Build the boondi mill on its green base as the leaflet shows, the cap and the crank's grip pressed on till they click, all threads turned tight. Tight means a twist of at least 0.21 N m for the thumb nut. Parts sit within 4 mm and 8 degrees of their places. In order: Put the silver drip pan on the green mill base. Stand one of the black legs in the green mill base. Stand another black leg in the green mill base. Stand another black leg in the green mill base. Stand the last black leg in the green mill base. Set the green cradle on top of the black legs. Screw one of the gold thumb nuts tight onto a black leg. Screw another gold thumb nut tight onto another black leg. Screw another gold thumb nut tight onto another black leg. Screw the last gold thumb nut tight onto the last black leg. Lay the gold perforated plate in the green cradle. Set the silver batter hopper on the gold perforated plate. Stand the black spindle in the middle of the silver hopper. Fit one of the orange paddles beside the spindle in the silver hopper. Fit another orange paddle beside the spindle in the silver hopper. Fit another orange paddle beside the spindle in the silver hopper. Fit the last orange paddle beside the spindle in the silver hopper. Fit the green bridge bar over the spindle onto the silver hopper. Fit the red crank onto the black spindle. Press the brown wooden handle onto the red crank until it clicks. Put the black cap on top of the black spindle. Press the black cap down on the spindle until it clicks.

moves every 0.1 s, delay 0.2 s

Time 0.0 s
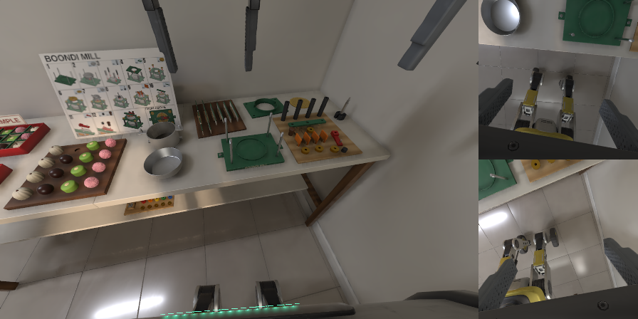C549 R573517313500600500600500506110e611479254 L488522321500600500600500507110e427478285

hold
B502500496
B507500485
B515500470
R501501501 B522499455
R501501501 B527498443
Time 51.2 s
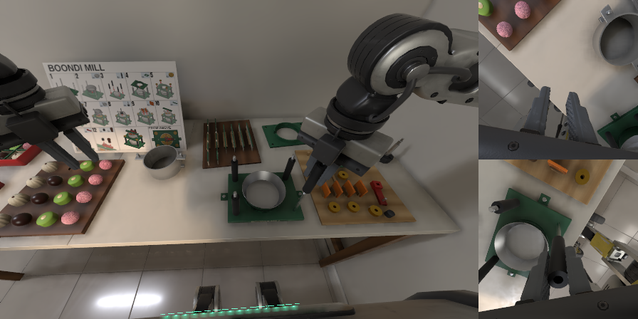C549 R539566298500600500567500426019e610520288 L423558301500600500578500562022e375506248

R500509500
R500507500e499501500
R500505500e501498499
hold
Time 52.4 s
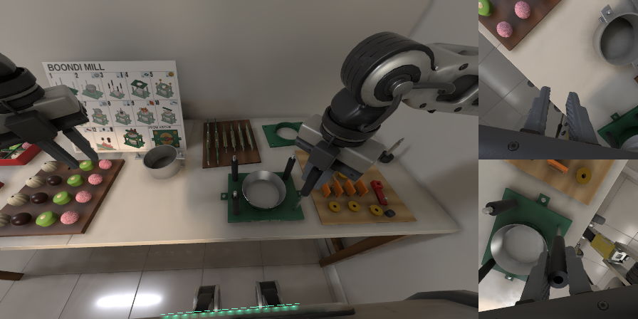C549 R538569298500600500567500426019e610520288 L423557301500600500578500562022e375506248

R500502501
R498502501
R499500499
R502500499
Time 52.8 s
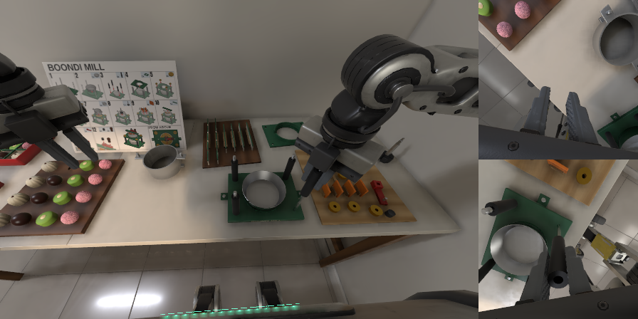C549 R538569298500600500567500426019e609520288 L423557301500600500578500562022e375506248

R501500501
R498500503
R498500500
R499500498
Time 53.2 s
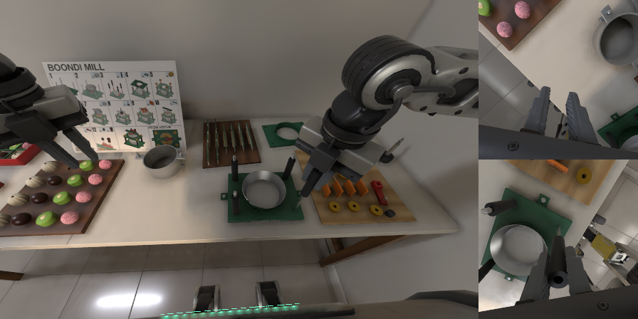C549 R538569298500600500567500426019e610520288 L423557301500600500578500562022e375506248

R500501498
R500502500
R500502501
hold
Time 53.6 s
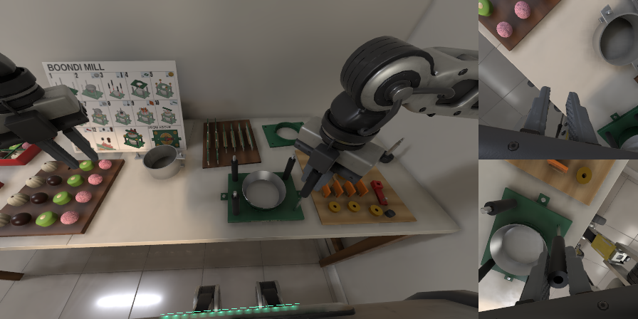C549 R538570297500600500567500426019e610521288 L423557301500600500578500562022e375506248

hold
hold
R500508500
R500519500
R500531501
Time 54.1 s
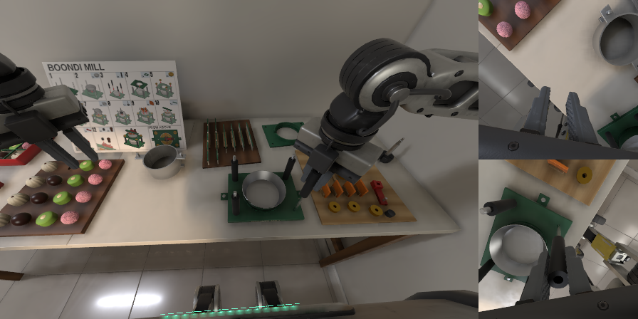C549 R538570298500600500567500426019e610521288 L423557301500600500578500562022e375506248

R500539500
R500538500
R500532500
R500522500
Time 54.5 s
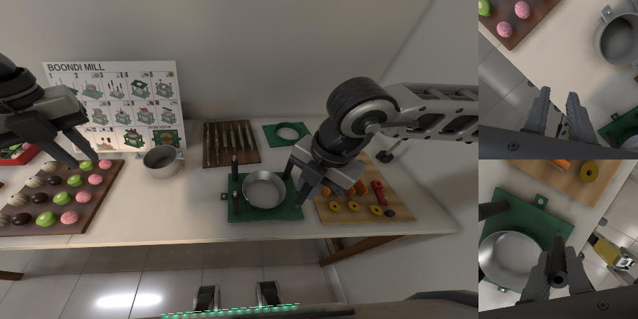C549 R538584298500600500567500426019e610529288 L423557301500600500578500562022e375506248

R500512500500500500514
R500505500
hold
hold
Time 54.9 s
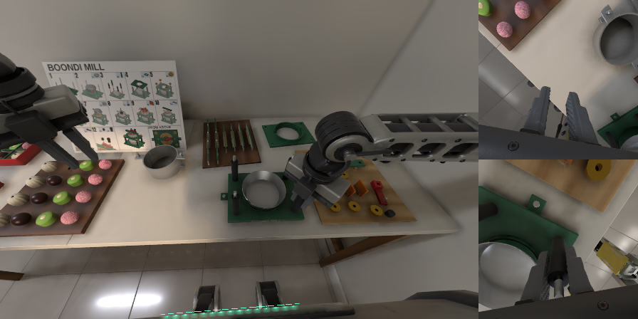C549 R538593298500600500567500426033e610532288 L423557301500600500578500562022e375506248

R500498500
R500491500
R500481500
R500464500e500480501
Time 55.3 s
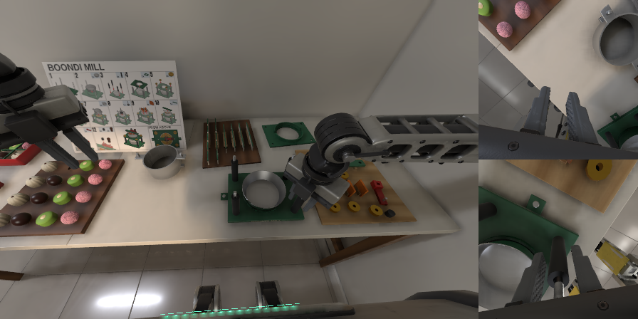C549 R538592298500600500567500426033e610531288 L423557301500600500578500562022e375506248

R500450501e500473500 Le500499500
R502446507
R505451516500500500491
R509470531500501500500
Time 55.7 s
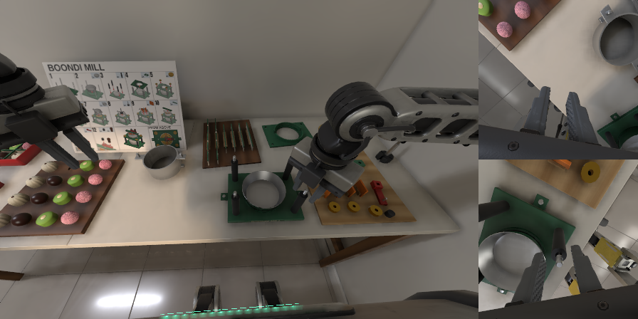C549 R539575298500600501567501426033e610522288 L423558301500600500578500562022e375506248

R513492545
R516511554499501500500
R517522557500502499500e494508507
R517527558e492508509
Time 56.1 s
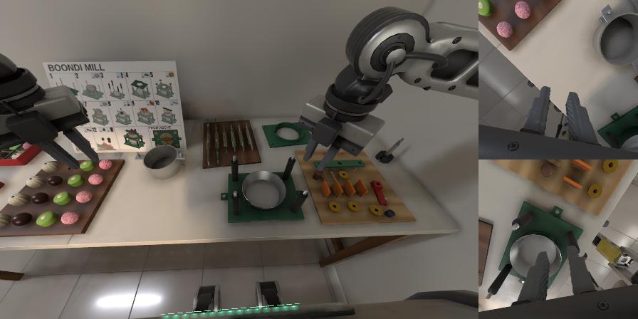C549 R543565313499600500567501425024e610521288 L423558301500600500578500562022e375506248

R517527558501501500500
R517527558500501500500
R517527559501501500500
R517527559501501500500
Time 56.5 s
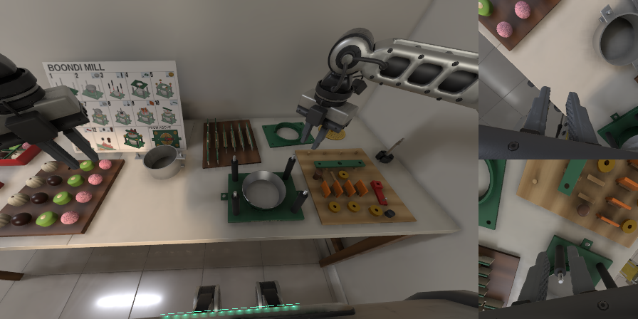C549 R550576338499600499565500424024e605525293 L423558301500600500578500562022e375506248

R517527557501502499500
R515527551
R512526542
R508522526
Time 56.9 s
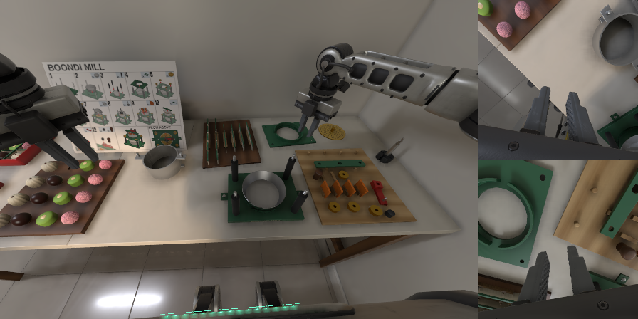C549 R557587362500600499563500422024e592530302 L423557301500600500578500562022e375506248

R503517512
R501511504
hold
hold
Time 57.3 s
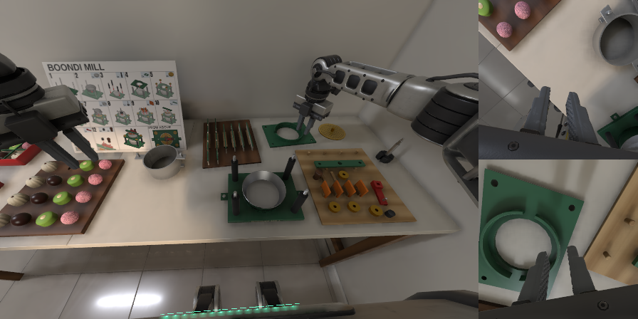C549 R560595372500600500563500422024e585533305 L423557301500600500578500562022e375506248

hold
R500510500500501500500
R501519499
R501523499
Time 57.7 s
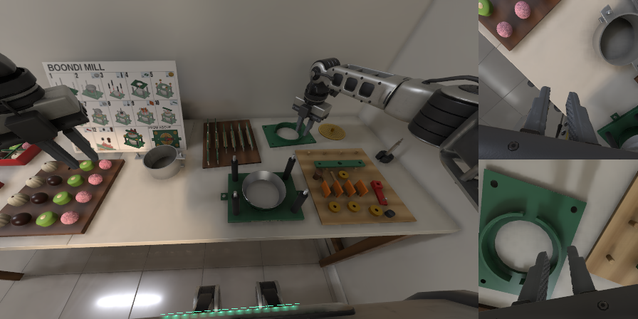C549 R560597372500600500563500422024e585534305 L423557301500600500578500562022e375506248

R500520500
R499513500
R500506500500500500476
hold
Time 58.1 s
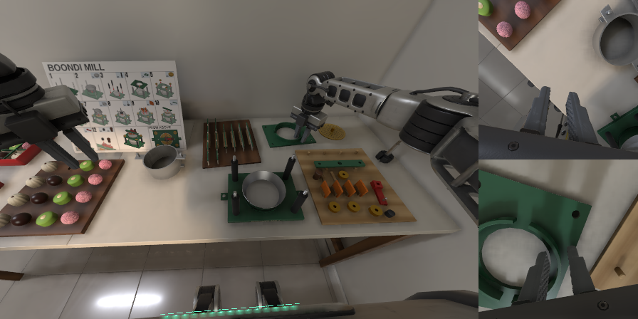C549 R560605372500600500562500422024e584538305 L423558301500600500578500562022e375506248

hold
hold
R500499500
R500493500
R500485500
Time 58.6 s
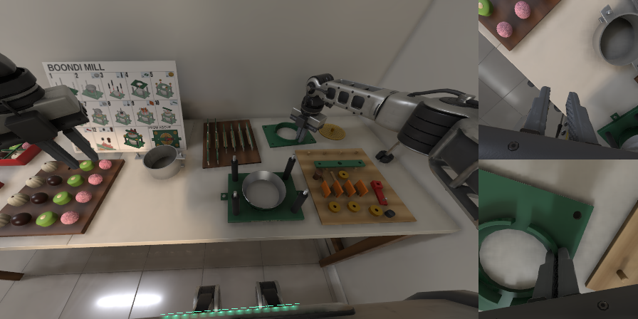C549 R560606372500600500563500422003e584538305 L423558301500600500578500562022e375506248

R498471498
R495459493
R490452481501501501500
R485453468
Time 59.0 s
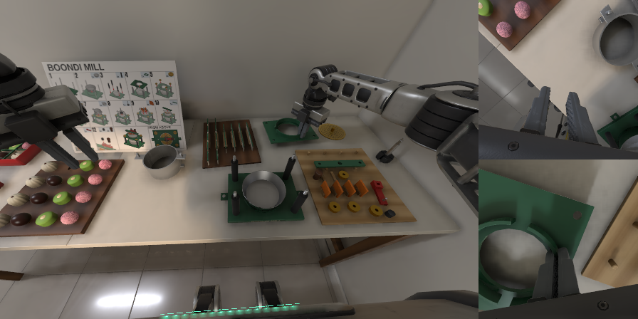C549 R559595370500600500562499422003e587533304 L423557301500600500578500562022e375506248

R479461456500502500500
R475471449500503500500e523485485 Le500499500
R473476446
R474477445499502501500
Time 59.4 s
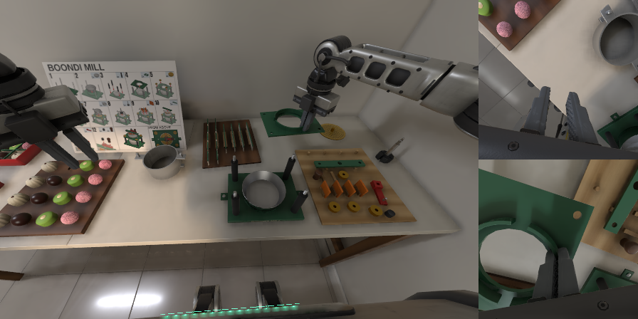C549 R551579353501600501560500420003e598525298 L423558301500600500578500562022e375506248

R473478444499502501500
R473479445500502501500
R473478445500503501500
R473478445
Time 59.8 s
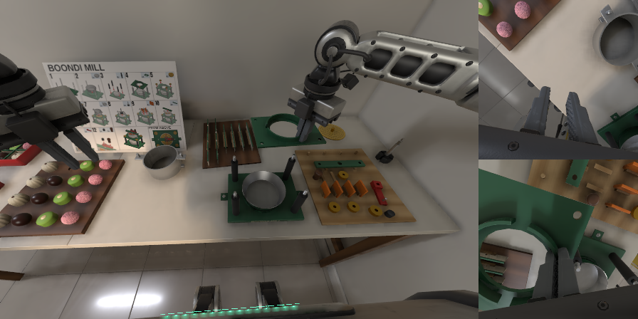C549 R540569329500600501558500418003e603522295 L423558301500600500578500562022e375506248

R472483445499502500500e491486506
R474490448499502500500e487486508
R479507459500502501500
R486521472500501501500
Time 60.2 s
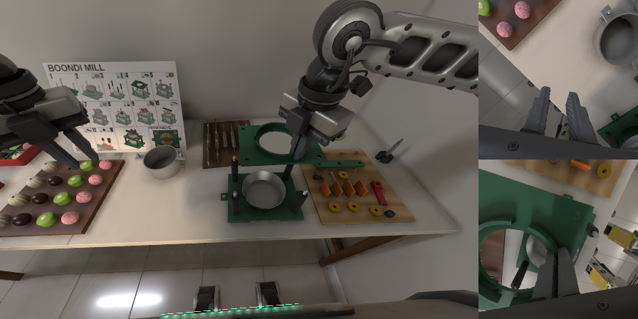C549 R529562306501600500555500416003e600516297 L423558301500600500578500562022e375506248

R492524485
R496518494
R499509499
R500502500
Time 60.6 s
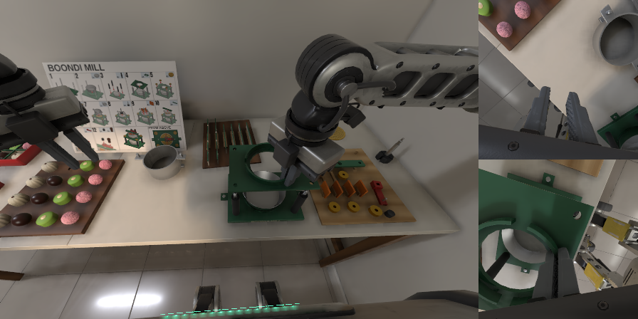C549 R525571298500600500554500416003e597520299 L423558301500600500578500562022e375506248

hold
hold
R499501500501500501500
R500504501502500501500
R500506501
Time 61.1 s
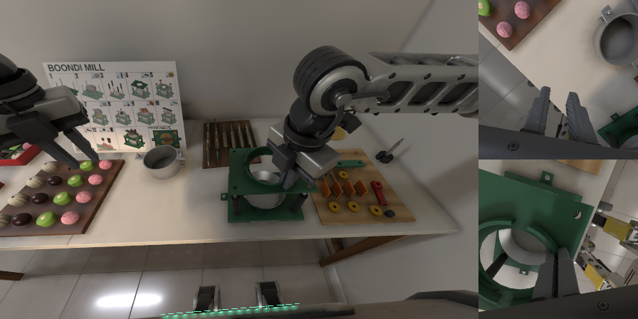C549 R525572298500600500554500416003e597521299 L423558301500600500578500562022e375506248

R500506500
R500506500
R500506500
R500506500
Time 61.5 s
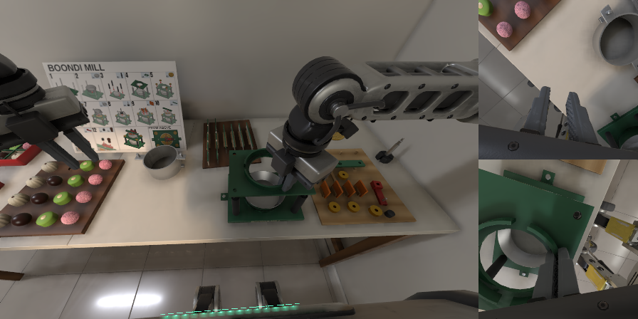C549 R525575298500600501554501416003e598522299 L423558301500600500578500562022e375506248

R500506500
R500507500
R500507500
R500506500
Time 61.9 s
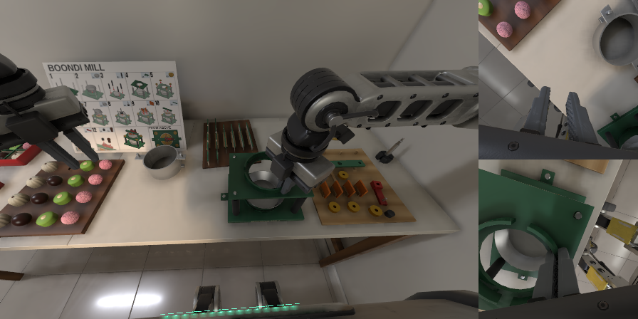C549 R525578298500600501554501416003e598524299 L423558301500600500578500562022e375506248

R500505500
hold
hold
R500501500500500500517
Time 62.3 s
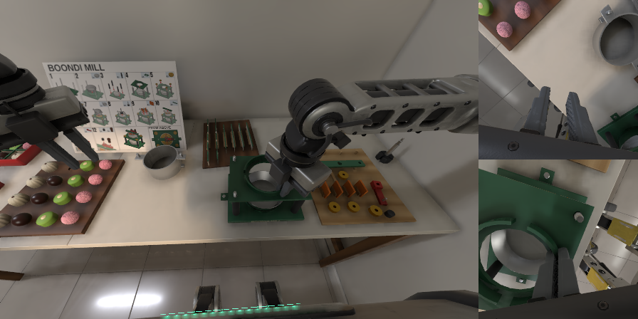C549 R525580298499600501554501416003e598525299 L423558301500600500578500562022e375506248

hold
hold
hold
R500499500 L500499500
